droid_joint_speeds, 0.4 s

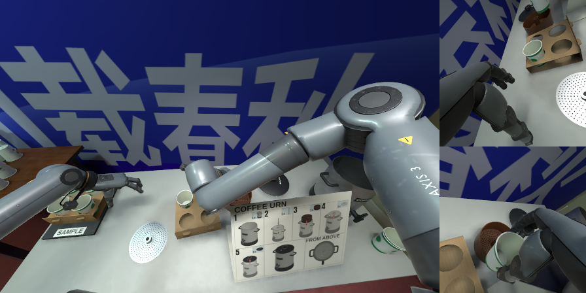R joints 105 26 -108 118 70 -85 152, 462 39 204, 1 0 -100, 81 -59 1, 65, tips 17 7 123, 27 87 125, 6 88 125, -13 41 65. L joints -35 72 21 120 95 -55 -39, 401 424 167, -1 0 -100, -73 69 1, 94, tips 17 8 123, 29 -102 124, 6 -102 125, -13 -41 66. Torso joints 660. Base. Camera 134 10 707, 75 9 -66, 12 -99 0

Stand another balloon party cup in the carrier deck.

[0.04, -0.67, 0.26, -0.38, 0.21, -0.20, 0.12, 0.35, 0.000, 0.000, 0.000, 0.000, 0.000, 0.000, 0.000, 0.000, 0.000, 0.000, 0.000, 0.000, 0.00, 0.00, -0.01, 0.00, 0.00, 0.00, 0.00, 0.03, 0.000, 0.000, 0.000, 0.000, 0.000, 0.000, 0.000, 0.000, 0.000, 0.000, 0.000, 0.000, 0.002, 0.000, 0.000, 0.000]
